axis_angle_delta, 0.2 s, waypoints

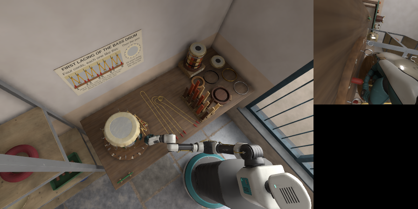R 679 -389 59, 63 -63 -46, 75 65 13, 0, tips 18 39 106, 19 50 108, 7 45 62, -10 43 56, -22 42 51. Base. Camera 648 -116 1405, -5 -38 -92, -100 6 3

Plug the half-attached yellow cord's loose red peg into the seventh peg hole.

position: -0.1 -0.1 -0.2; thumb: 0.1 0.7 -0.5; index: 0.1 -0.4 -0.6; middle: 0.0 -0.1 0.4; ring: 0.0 -0.2 0.4; little: 0.0 -0.2 0.3
base: -0.1 0.0 0.0
